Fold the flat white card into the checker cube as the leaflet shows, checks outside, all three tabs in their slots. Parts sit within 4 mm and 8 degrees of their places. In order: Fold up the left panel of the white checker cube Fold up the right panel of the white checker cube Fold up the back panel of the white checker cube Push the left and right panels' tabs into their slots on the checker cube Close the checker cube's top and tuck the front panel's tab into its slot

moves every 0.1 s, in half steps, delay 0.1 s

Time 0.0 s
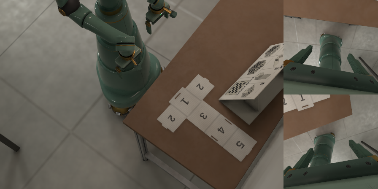C567 R466880444500600500431500428110e409815487 L500887506500600501430500429110e485815574

hold
R500504500 L500504500
R500516500e500516500 L500516500e500516500
R500530500e500534502 L500530500e500534502
R500544502e500544502 L500544502e500544502
R500552502e498542498 L500552500e502542498
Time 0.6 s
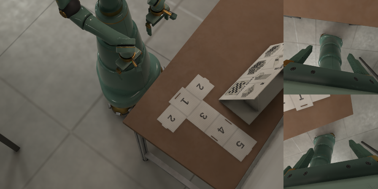C567 R466886444500600500430500428110e409820487 L500893506500600501430500428110e485821574

R500554500e499542496 L500552500e503542496
R500544498e500542498 L500544500e500542500
R500538500e500542502 L498538500e500542502
R500540502e500542502 L500540502e500542500
R500542502e500542500 L500542502e500542500
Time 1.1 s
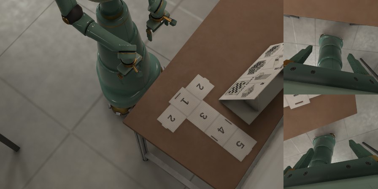C567 R466898444500600500430500428110e409831486 L500905506500600501430500428110e486832574

R500540500e500542500 L500540500e500542500
R500538500e500544500 L500540500e500542500
R500532500e500542502 L500532500e498542502
R500520500e499534504 L500520502e495534503
hold
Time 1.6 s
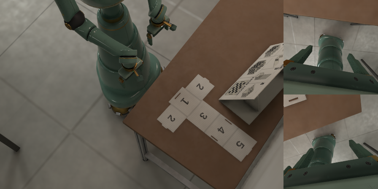C567 R466907444500600500431500428110e409842486 L500914506500600501430501429110e485843574

hold
hold
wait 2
L500500500
R500498502e501510504 Le498510502
Re501520506 Le493520503
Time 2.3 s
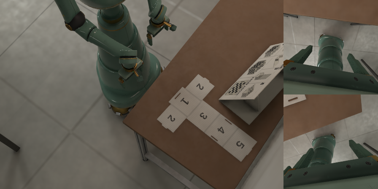C567 R466907444500600500431500428110e409843487 L500914506500600501430500428110e485843574

Re502526509 Le491526502
R500502500e503522507 Le494520501
R500502500
hold
hold
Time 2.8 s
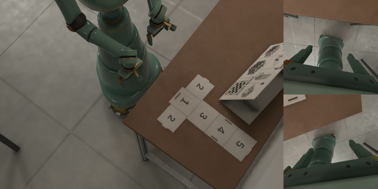C567 R466907444500600500431500428110e410847488 L500914506500600501430500428110e483847575

hold
R509464494 L506468483490500490495
R521428486 L509434463480500480490
R526412483498500502500 L511418455476500477500
R526412485e553492500 L513418456476500477495e503502507
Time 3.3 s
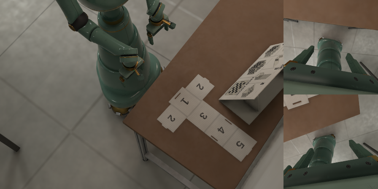C567 R469898442500600500431500428110e415846489 L501906501509599492430500428100e481847576

R527410485e551488490 L511414455477500475500e509502504
R526418485499500504500e540488475 L510422459478500477500
R517446487e508492459 L506448471485500485500
Re475498444 L502480488
R500498498500500500500e454498436
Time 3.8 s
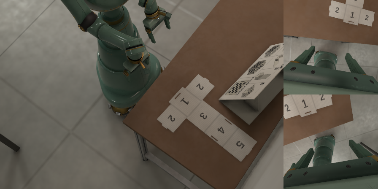C567 R475880439498600498431497428110e420844481 L504888492526593475430500428095e483848576

Re449492429
Re449484420
Re453476417
Re458466416
Re464458415
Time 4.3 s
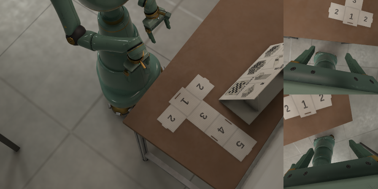C567 R475880439498600498431497428110e409839461 L504888492526593475430500428095e483848576

Re470452416
Re475448422
R502488498e486442426 L501488494496500497496
R510456492500500500500e505446436 L506458479488500487500
R519426486e522452451 L509428463480500480495
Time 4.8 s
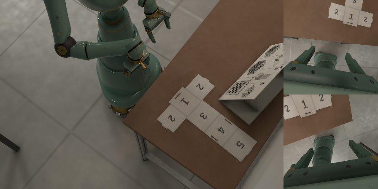C567 R475878438498600498431497428110e405826442 L504887491528592473430500428091e483848576

R526414485 L511416457476500477500
R527412485500500502500 L511414455474500476495
R527412485 L513414456474500476500
R526412483 L513412458477498475495e517498475
R526414485500502502500 L511412457477498475500
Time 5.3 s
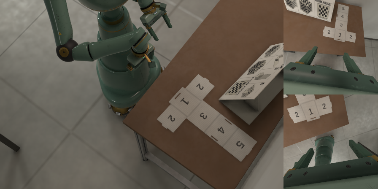C567 R482856434497600497431496428110e414813432 L507865479546577455430500428076e485847571

R523422486 L508422463478500477500
R514454493498500502500 L504456478486500487500
R505484497 L502484492
hold
hold
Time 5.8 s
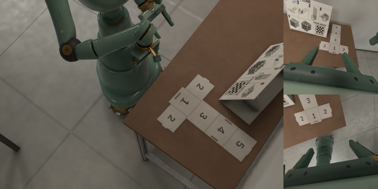C567 R486843432496600495430494428110e418805428 L509852473555564447431500428076e487846567

hold
Le527500499
Le544498497
L502500502
hold
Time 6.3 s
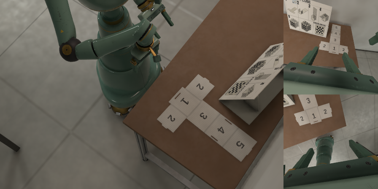C567 R486843432496600496430494428110e418805428 L509852473555564447431500428076e492846567

hold
hold
B501499500
B506496501
B512493502
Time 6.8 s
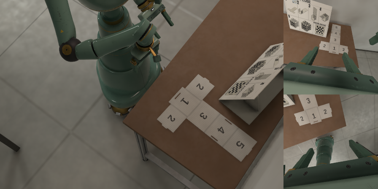C567 R486843431496600495431494428110e418805427 L509852472555564447431500428076e492846565

B517489503
B522486504
B525484505
B527483505
R500498502 B527482505
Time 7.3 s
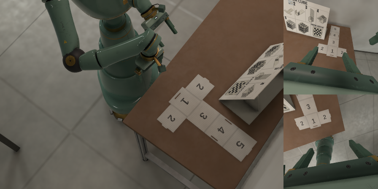C567 R491843418496600495432494427110e423805414 L513852460556564448432500427076e495846553

B526483504
B523485504
B518489503
B513492502
R498498508500500500500
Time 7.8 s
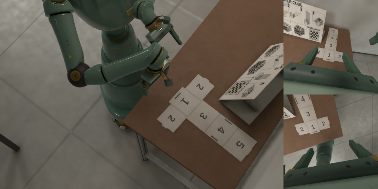C567 R495843406496600496433494426110e428805401 L517852448557564449433500426076e498846541

hold
R497498504
hold
hold
hold
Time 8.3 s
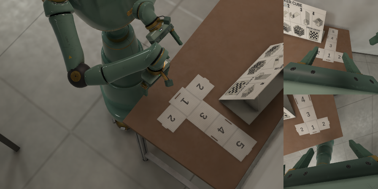C567 R495843406496600496433494426110e428805401 L517852448557564449433500426076e498846541

hold
hold
hold
R500502500e499496496 L500502500
R500510500e496490489 L500510500e500510500
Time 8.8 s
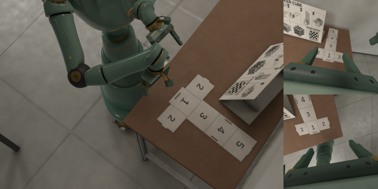C567 R495844406496600496433494426110e428805400 L517852448557564449433500426076e498846541

R500518500e495490485 L500520500e500520500
R500526500e497498485 L500528502e500528500
R500534500e496510487 L500534502e500536500
R500542500e498518489 L500542500e500542500
R500550500e498524491 L500550500e502544502
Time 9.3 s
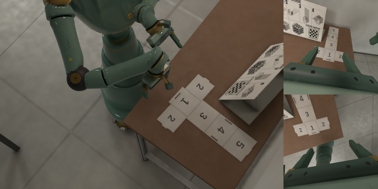C567 R495852406496600496432494426110e427806397 L517860448557564449433500426076e498854541

R500552500e498528491 L500552500e502544502
R500548500e499530494 L500548502e502544502
R500542502e499532494 L498544502e500544500
R500542502e499532494 L498542500e500544498
R500542500e499532494 L500542500e500544498
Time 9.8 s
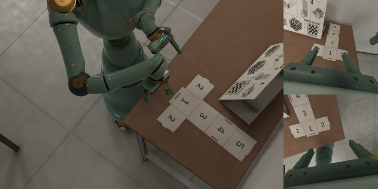C567 R495865406496600496433494426110e427814395 L517873448557564449433500426076e499866542

R500540500e501532494 L500538500e500544498
R500540500e501534494 L500542500e500544498
R500544502e501536494 L500544500e500544500
R500544502e501534494 L500544502e500544500
R500544500e501534494 L500544502e500544500
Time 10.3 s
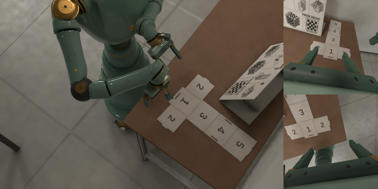C567 R495876406496600496432494426110e427823394 L517885448557564449433500426076e499877542

R498542500e501536494 L500544500e500544498
R500540500e501534494 L500540500e500544498
R500542500e501534494 L500540500e500544498
R500542500e501536494 L500542502e500544498
R500542502e501538494 L500544502e500544498
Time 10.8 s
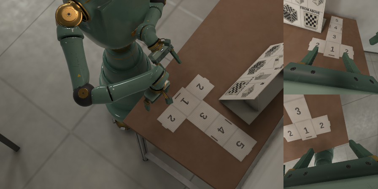C567 R495889406496600496432494426110e427832392 L517897448557564449433500426076e499889541

R500542502e504536493 L500544500e502544498
R500544502e504536493 L500544500e507544497
R500542500e502536492 L500540500e511542496
R500542500e502536492 L500542502e513542496
R500538500e502534492 L500538500e513542495
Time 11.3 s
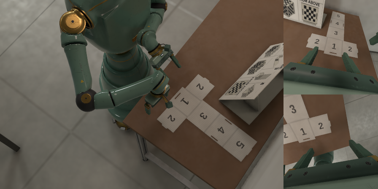C567 R496899406496600496433494426110e428842390 L517908448557564449433500426076e501900541

R498540500e502534490 L500540500e516542493
R498542500e504534491 L500544500e515544495
R500542500e504534491 L500548500502500502500e511544496
R502542502e504534491 L500550500e505544497
R500538502e504532491 L500548500502500502500e501544496
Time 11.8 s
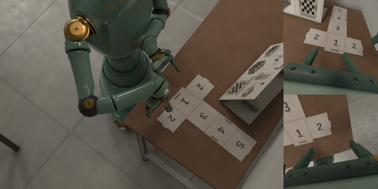C567 R495910406496600496432494427110e429851387 L518919448556565449433500426076e504912540

R498532500e504528489 L500540502502500502500e499544496
R500522500e504518491 L500528500502500502500e497536493
R500512500e504506493 L500518500e499522496
Re501496496
hold
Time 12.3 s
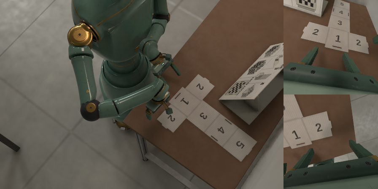C567 R496915406496600496432494426110e429854385 L518926448555566450433500426076e504919539

hold
R500502502
hold
R509500504 L498502498
R548500516 L500506488
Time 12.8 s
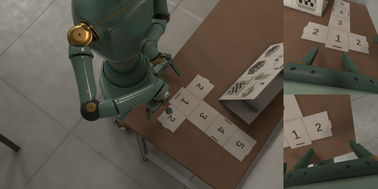C567 R496915406496600496433494426110e430854386 L517926447555566450433500426076e504919539

R586502530 L503510476500500498500
R605502537 L504512470
R607500538 L502510470498502498500
R607500538 L502510472
R604504539 L502510472
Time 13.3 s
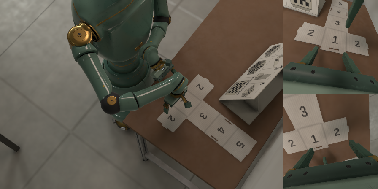C567 R521916415495600496432494427110e455855395 L518929440556565449433501426076e505918534

R598512548 L502512470498500500500
R590522557 L502510472
R576536568
R562548578
R547558583 L500500502
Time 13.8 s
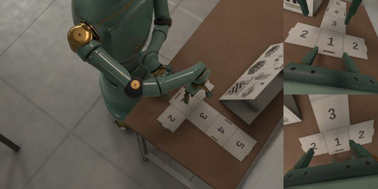C567 R543923431495600496432494427110e476859414 L519931435557565449433501426076e506917530

R535556579
R519536549
R507512518
hold
L498500500
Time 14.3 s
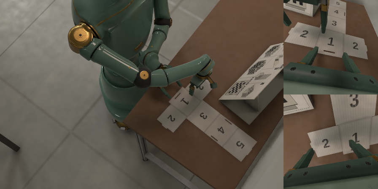C567 R547931441496600496432494426110e482863424 L519931435556565449433500426076e506917530

R502502502 L500504500
R506512509 L507520495e516496499
R513524515 L513534495
R516530520 L511532496
R516526520 L502522498
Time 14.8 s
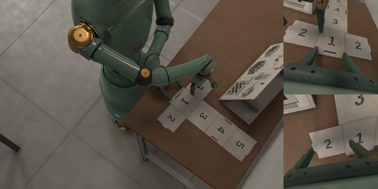C567 R550935444495600496432494427110e484866429 L521937434557565449433500426076e509917530

R510514512 L498518500
L500518502
L500518502502500500500
hold
hold
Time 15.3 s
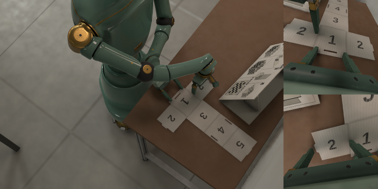C567 R551937445496600496432494426110e485866432 L521938434558563448433501426076e509917530

hold
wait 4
R500506498
R501514496
R500516498
R498512498
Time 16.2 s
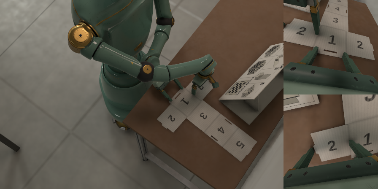C567 R551939445496600496432494427110e485868433 L521938434558563448433501426076e509917530

R495506493
R492502488498500500500
R494494491
R495484493
R496472491
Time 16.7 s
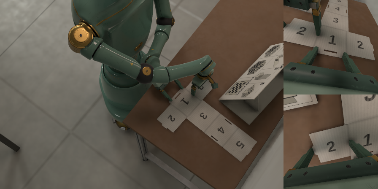C567 R550937444497600496432495427110e484867430 L521938434558563448433501426076e509917530

R494466491
R490462488
R490462488
R494466491
R500476498
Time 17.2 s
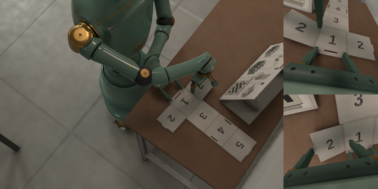C567 R549929443497600496432494427110e482863425 L521938434558563448433501426076e509917530

R511508508
R517542516
R512560513 L502518502
R504556503
R500534498
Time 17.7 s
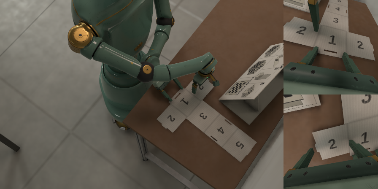C567 R551937445496600495432494427110e485867433 L521938434558563448433501426076e509917530

hold
hold
hold
R495500493
R490498488
R490480488
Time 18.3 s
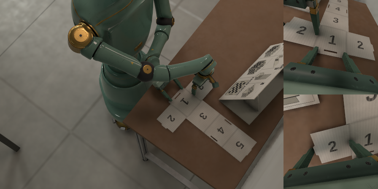C567 R550939444496600495432494427110e484868431 L521938434558563448433501426076e509917530

R492458488
R486438481
R475424471
R462420456500502502500
R448424443
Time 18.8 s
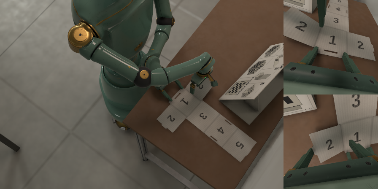C567 R547924441497600496432495426110e479860419 L521938434558563448433501426076e509917530

R440442433
R437466428
R432486425
R428502422
R432520425
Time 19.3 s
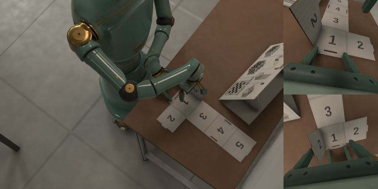C567 R531914423497600495432495427110e463855400 L521938434558563448433501426076e509917530

R437538428
R445554440
R455562450
R472552468
R490532488
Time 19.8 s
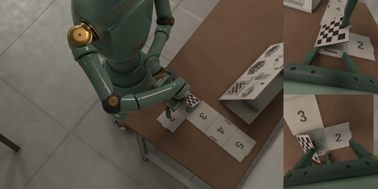C567 R516926407496600496432494427110e448863393 L521938434558563448433501426076e509917530

R516488513
R534450535
R549434551
R557444561
R563462564
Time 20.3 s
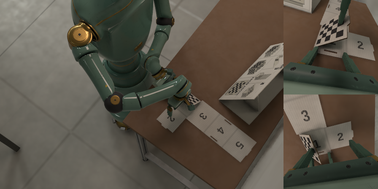C567 R523918415496600495432494427110e458857397 L521938434558563448433501426076e509917530

R558472559500500500487
R527464528
R492456490500500498460
R457478452500500498466
R435510430502500500462
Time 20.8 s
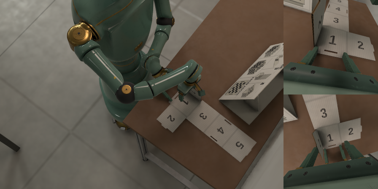C567 R529908422497600495432494427063e462851398 L521938434558563448433501426076e509917530

R428530420
R427536418502500500479e414530460
R430542425
R431552427502500498494
R440562433505500497500
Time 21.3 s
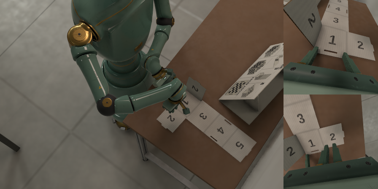C567 R511917402497600497432496427002e440858389 L521938434558563448433501426076e509917530

R445570440505500495495
R460580455
R477580473
R490554488500500500500
R498520498
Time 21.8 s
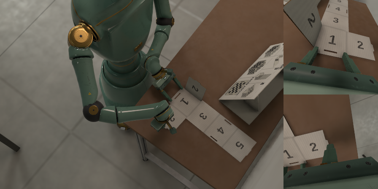C567 R500936390500600499432499427000e429868389 L521938434558563448433501426076e509917530

hold
hold
hold
R500512500
R500522502
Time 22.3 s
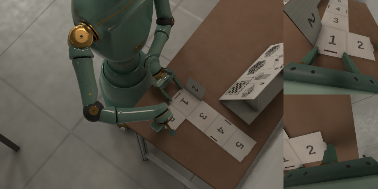C567 R500937390500600499432499427000e429868389 L521938434558563448433501426076e509917530

R502520502
R504512503
R507506506
R509502508
R507492507
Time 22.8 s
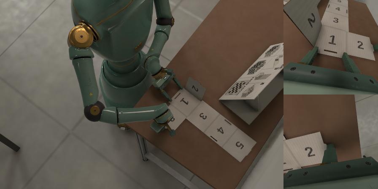C567 R500940391500600499432499427000e431870390 L520938434558563448433501426076e509917530

R507482506
R507472507
R509464508
R510462510
R510460510
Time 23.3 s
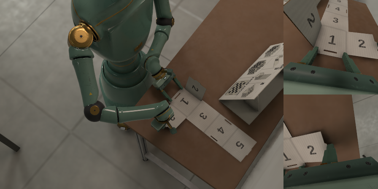C567 R501933391499600499432499427000e431866389 L521938434558563448433501426076e509917530

R507464507
R500474500
R492508490
R486542481
R489560485
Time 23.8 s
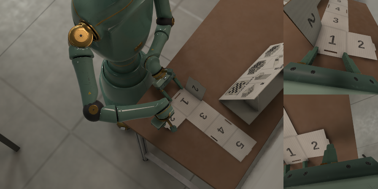C567 R500932391500600499432499427000e430866388 L521938434558563448433501426076e509917530

R495556495
R502534500
R502512500
hold
hold
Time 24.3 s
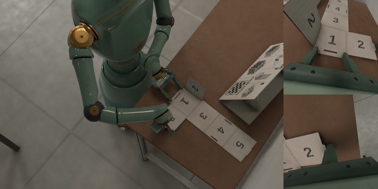C567 R500940390500600499432499427000e430869389 L521938434558563448433501426076e509917530

R505502503
R509498506
R509480508500498500500
R509458508
R515436515
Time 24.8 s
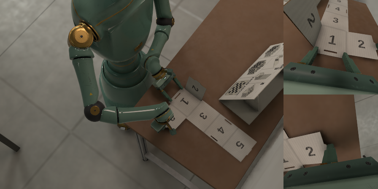C567 R501936391500600499432499426000e430868389 L521938434558563448433501426076e509917530

R526422524
R539418539
R550424553
R561442563
R567462571
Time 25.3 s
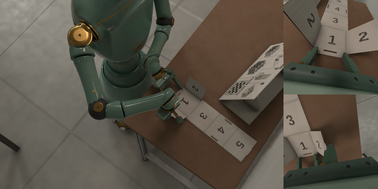C567 R511917402500600499432499426000e440858389 L520938434558563448433501426076e509917530

R574486578
R578504581
R574520578
R564534568503500496500
R556552558513500488500
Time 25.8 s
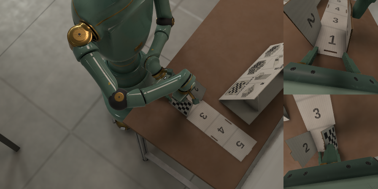C567 R529919422500600500432500426000e461859399 L521938434558563448433501426076e509917530

R546566546523500478500
R531570531526500473500
R517566518528500471500
R507550506528500471500
R501534496528500473500
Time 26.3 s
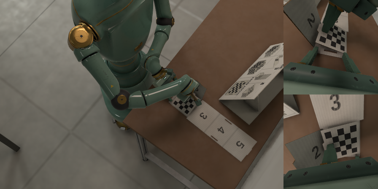C567 R536934430520595522435530430000e455875402 L521938434558563448433501426076e509917530

R497516493518500483500
hold
R499504496500500498500
hold
hold
